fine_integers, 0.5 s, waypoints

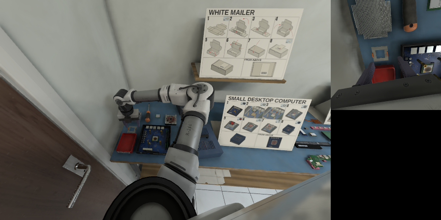R 713 55 62, 1 -1 -100, -21 -98 1, 64. Base. Head -16 45. Camera 248 -23 621, 68 -20 -71, -28 -96 0
71316,5498,6247,31154,-3284,108,6420,0,0,0,-2868,7849

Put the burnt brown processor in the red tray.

65849,-567,8776,30195,8476,55,4222,-3,-3,0,-2855,7848
